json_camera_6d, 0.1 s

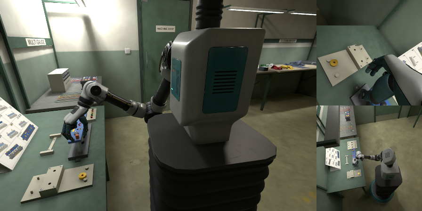R -366 138 730, 0 93 38, -70 27 -66, 42, tips 14 19 124, 24 75 125, 6 75 125, -10 40 66, -21 39 59. Base. Camera 555, 0 -93 -38
{"arm": {"position": [-0.366, 0.138, 0.730], "rotation": [0.717, 0.262, -0.646, -0.697, 0.274, -0.663], "gripper": 0.042, "thumb": [0.014, 0.019, 0.124], "index": [0.024, 0.075, 0.125], "middle": [0.006, 0.075, 0.125], "ring": [-0.010, 0.040, 0.066], "little": [-0.021, 0.039, 0.059]}, "base": [0.000, 0.000, 0.000]}

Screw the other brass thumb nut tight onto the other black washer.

{"arm": {"position": [-0.347, 0.157, 0.690], "rotation": [0.832, 0.208, -0.514, -0.554, 0.316, -0.770], "gripper": 0.041, "thumb": [0.015, 0.018, 0.124], "index": [0.024, 0.075, 0.125], "middle": [0.006, 0.076, 0.125], "ring": [-0.010, 0.040, 0.066], "little": [-0.021, 0.039, 0.059]}, "base": [0.000, 0.000, 0.000]}
